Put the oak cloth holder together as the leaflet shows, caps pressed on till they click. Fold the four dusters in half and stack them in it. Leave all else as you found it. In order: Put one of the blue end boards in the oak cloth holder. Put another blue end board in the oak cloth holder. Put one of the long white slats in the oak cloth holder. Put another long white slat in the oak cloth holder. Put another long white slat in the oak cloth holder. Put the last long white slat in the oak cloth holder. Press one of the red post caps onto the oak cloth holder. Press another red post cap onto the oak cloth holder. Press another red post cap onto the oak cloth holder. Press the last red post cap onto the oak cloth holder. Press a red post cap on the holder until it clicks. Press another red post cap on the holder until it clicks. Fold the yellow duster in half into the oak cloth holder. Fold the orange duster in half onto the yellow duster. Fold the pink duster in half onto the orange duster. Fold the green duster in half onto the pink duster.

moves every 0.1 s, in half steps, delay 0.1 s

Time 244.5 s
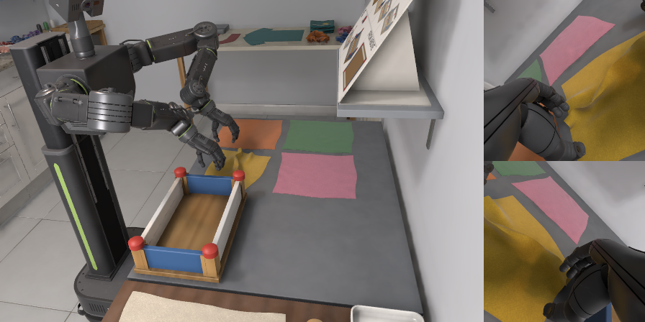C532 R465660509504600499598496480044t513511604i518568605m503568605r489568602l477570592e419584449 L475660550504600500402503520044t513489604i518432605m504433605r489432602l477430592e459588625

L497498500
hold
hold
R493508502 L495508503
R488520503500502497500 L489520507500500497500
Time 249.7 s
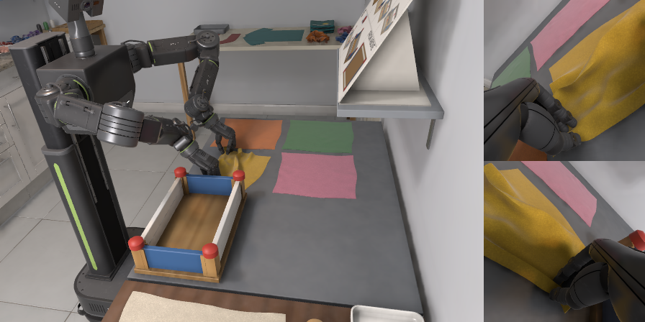C532 R463674509501600500596500474004t513529606i518545606m503547606r489538602l477540592e423593452 L475674553501600500402501519006t513478605i518460605m503460606r489462603l476460592e460596625

Rt500509497m500497498 Lt503468488i498514494m501507496
Rt501521492i498488496m500493497 Lt503469486i498516492m501507496
Rt503532486i498484493m501491496
Rt504535483i498481491m501491496 Lt503471486i498518491m501507496
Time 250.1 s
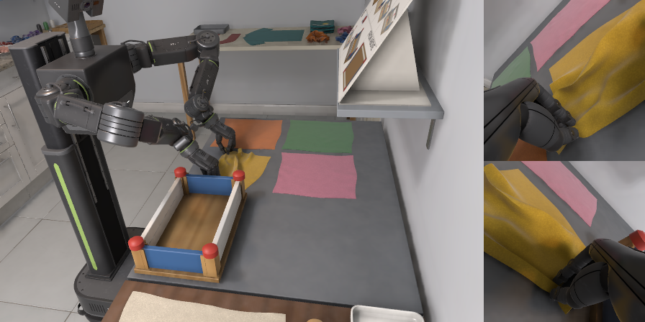C532 R463674510500600500596500474001t513530605i518544606m503543605r489538602l477540592e423593452 L475674553501600499402501519000t514471604i518459605m504462604r489462603l476460592e460596625

Ri499481491
Lt503471486
Lm502507497
R503504497 L497502500502502501500t503471486
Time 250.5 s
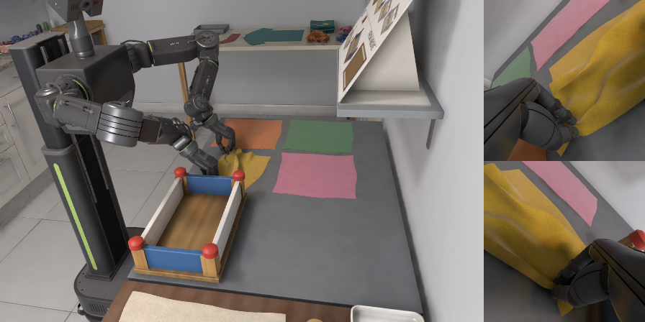C532 R463674510500600500596500474000t513532605i517544606m504541604r489538602l477540592e423593452 L475674553501600499402501519000t514470604i519459605m502462604r489462603l476460592e460596625

R503502497 L499500502
R503498497498498499500 L499496502502504501500t503470486m502507496
R505492497e500488500 L499490502500506500500e499482502
R504484498500496500500 L499482502500506500500e498480506
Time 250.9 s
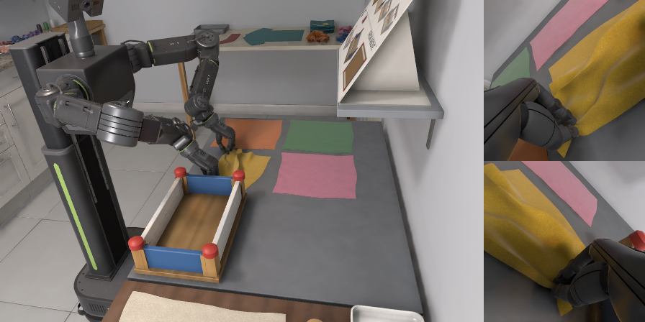C532 R463674510500600500597500474000t513532605i517544606m504541604r489538602l477540592e423593452 L475674553500600500402500520000t514470604i519458605m503463605r489462603l476460592e460596625

R504476498 L499474502500506500500
R503468500500496500500 L497468500
R504462498 L497462500500500500500
R506458499500496500500 L499458502502498501500
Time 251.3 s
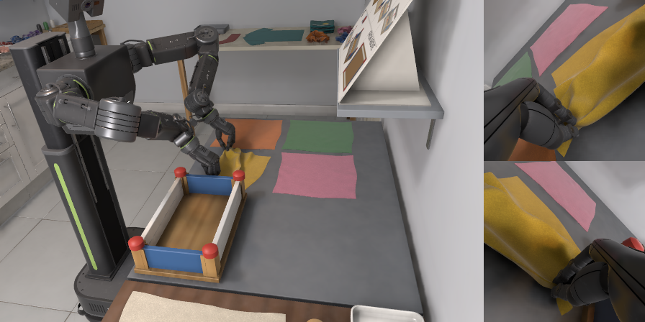C532 R464670509500600500597500476000t513533605i518544606m504542604r489538602l477540592e422590451 L475669554500600500403500524000t514469604i519458606m502463605r489462603l476460592e459592627

R506456499500496500500 L502456501502496501500
R506458499500496500500e491468495 L500458500500496500500
R504462498 L500462500500496500500
R503468500500498500500 L497468500
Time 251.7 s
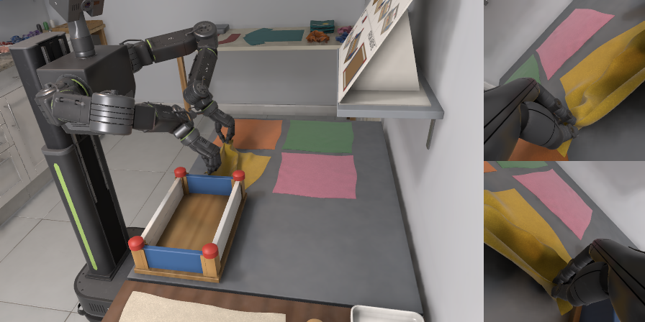C532 R466662509500600500598500478000t513533605i518544606m504542604r489538602l477540592e420585450 L475662554500600500402500522000t514469604i519458606m502463605r489462603l476460592e458588628

R503476500500498500500 L499476502500498500500
R500484500 L499484502
L500492500
hold
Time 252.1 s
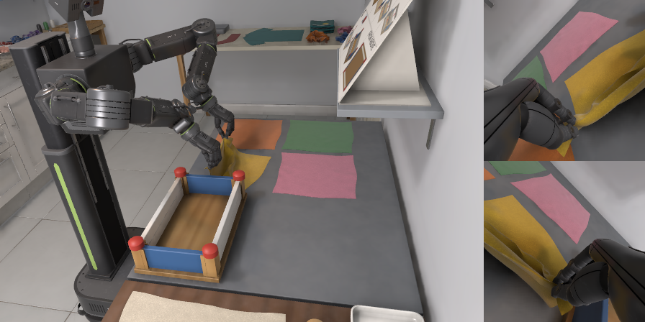C532 R466658509500600500598500479000t513533605i518544606m504542604r489538602l477540592e419582449 L475658554500600500402500520000t514469604i519458606m502463605r489462603l476460592e458585629

hold
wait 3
R501484498 L500484500e497486500
R504468498 L503468500e494476501
R506446499500498500500 L506446499e491464505
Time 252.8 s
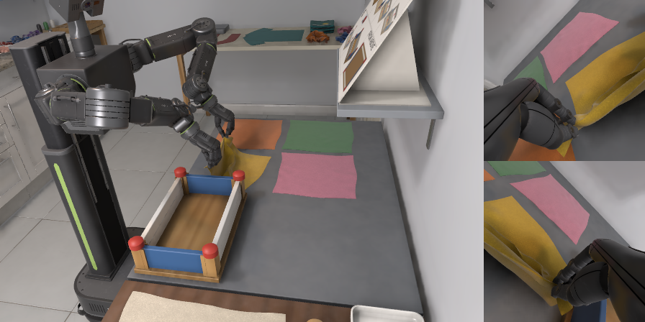C532 R466657509500600500598500479000t513533605i518544606m504542604r489538602l477540592e418581449 L476656553499600500402499520000t514469604i519458606m502463605r489462603l476460592e458584629

R508430499 L506430499e486450504
R508420499 L506420499e480434502
R508416499 L506418499e478436502
R503416500 L503416500500498500500e477446507
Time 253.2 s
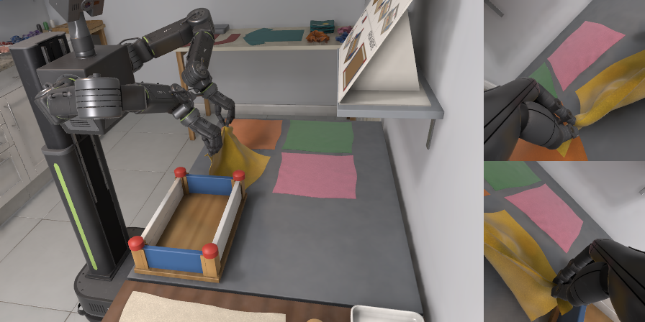C532 R468646509500600500598500480000t513533605i518544606m504542604r489538602l477540592e415575448 L477646553500600500402500520000t514469604i519458606m502463605r489462603l476460592e455576630

R502416501 L500416500e475444506
R496416502 L497416500e470438502
R494416501e474448507 L494416501e468442505
R490418502e468440511 L490418502e467448506
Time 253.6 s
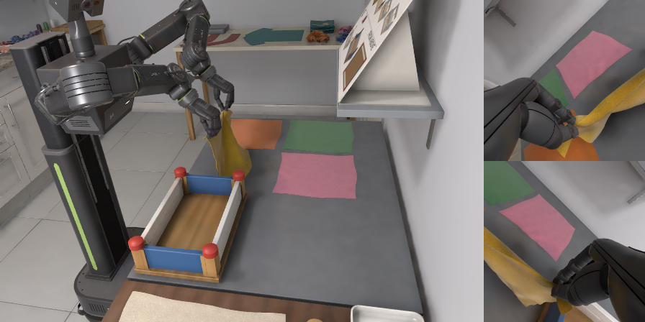C532 R468629509500600500598500480000t513533605i518544606m504542604r489538602l477540592e411567448 L477629553500600500402500520000t514469604i519458606m502463605r489462603l476460592e450565631

R489416504e468444511 L488418503e462444506
R488416503e468450511 L486418504e462448506
R488416503e464448512 L488416503e465456505
R486418502e464452512 L486418502e461454504
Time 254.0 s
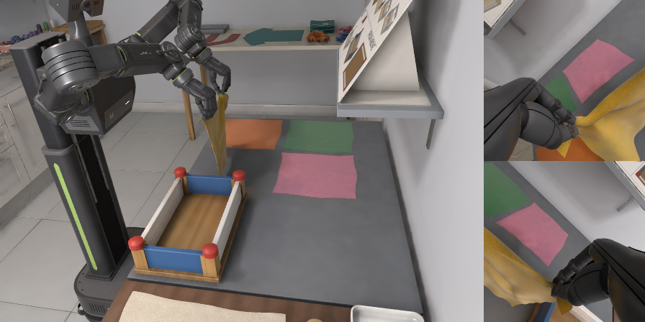C532 R467616509500600500598500480000t513533605i518544606m504542604r489538602l477540592e405557450 L476616554500600500402500520000t514469604i519458606m502463605r489462603l476460592e444555632

R486420504e465454515 L486420502e459456503
R486426504e466456516 L488426503e465464502
R489436501e470464515 L488436503e469468501
R492450501 L492450501e473472499
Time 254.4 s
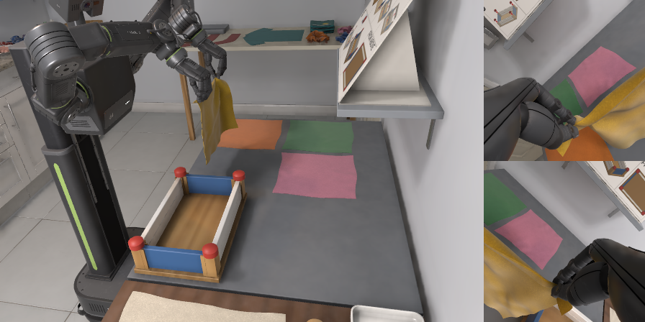C532 R465601510500600500598500480000t513533605i518544606m504542604r489538602l477540592e398548452 L473600554500600500402500520000t514469604i519458606m502463605r489462603l476460592e437547633

R494466501 L494466501e477478497
R496482502 L497480500e487488497
R497492500
hold
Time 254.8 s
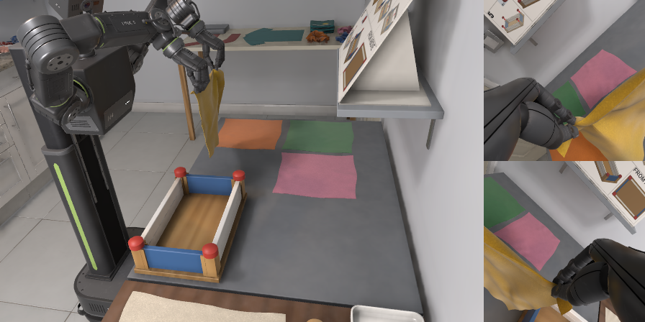C532 R464595510500600500598500480000t513533605i518544606m504542604r489538602l477540592e395545453 L473595554500600500402500520000t514469604i519458606m502463605r489462603l476460592e432543633

hold
hold
hold
hold
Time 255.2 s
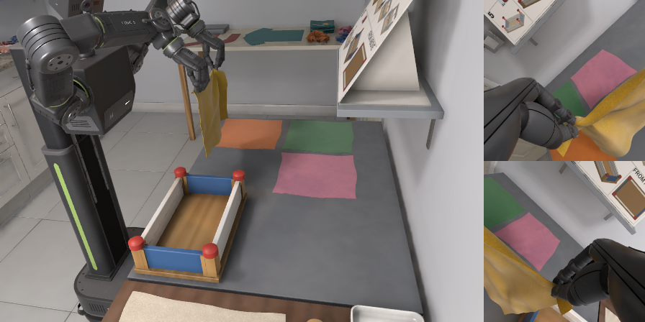C532 R464595510500600500598500480000t513533605i518544606m504542604r489538602l477540592e395545453 L473595554500600500402500520000t514469604i519458606m502463605r489462603l476460592e432543633

hold
hold
hold
hold
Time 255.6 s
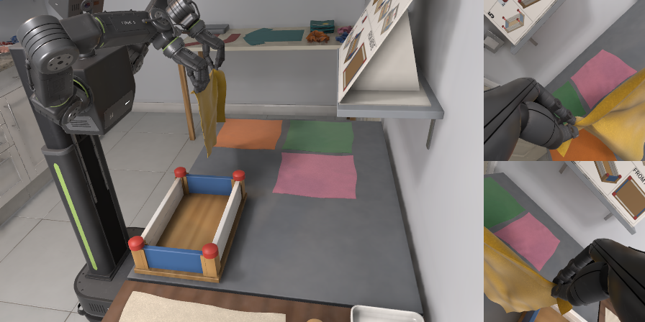C532 R464595510500600500598500480000t513533605i518544606m504542604r489538602l477540592e395545453 L473595554500600500402500520000t514469604i519458606m502463605r489462603l476460592e432543633

hold
hold
hold
hold
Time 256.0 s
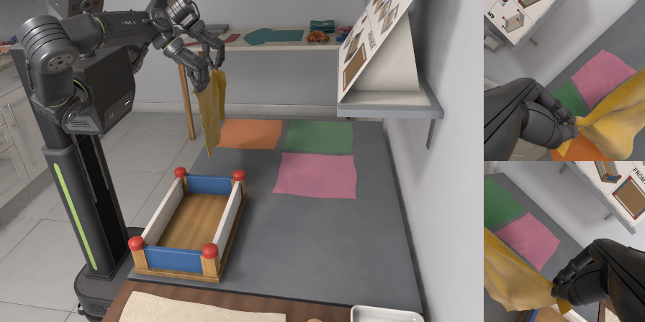C532 R464595510500600500598500480000t513533605i518544606m504542604r489538602l477540592e395545453 L473595554500600500402500520000t514469604i519458606m502463605r489462603l476460592e432543633

hold
hold
hold
hold
